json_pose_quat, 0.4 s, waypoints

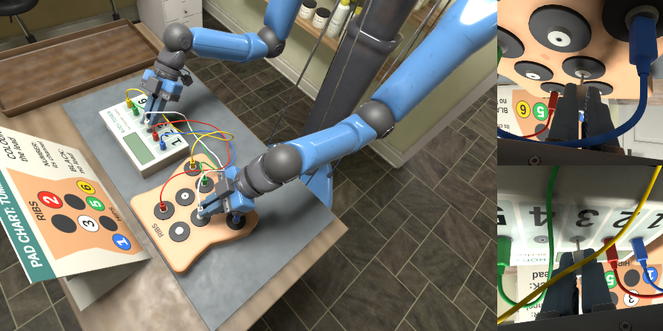R 575 -302 98, 65 12 -75, -19 98 0, 11. L 660 -2 96, 54 -41 -74, 60 80 0, 11. Base. Camera 834 178 686, -48 -26 -84, -64 76 12
{"right": {"position": [0.575, -0.302, 0.098], "rotation": [0.353, -0.088, 0.931, 0.031], "gripper": 0.011}, "left": {"position": [0.660, -0.002, 0.096], "rotation": [0.343, 0.295, 0.884, -0.115], "gripper": 0.011}, "base": [0.000, 0.000, 0.000]}

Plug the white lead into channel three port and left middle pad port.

{"right": {"position": [0.575, -0.301, 0.078], "rotation": [0.345, -0.088, 0.934, 0.032], "gripper": 0.000}, "left": {"position": [0.659, -0.002, 0.076], "rotation": [0.335, 0.297, 0.887, -0.113], "gripper": 0.000}}
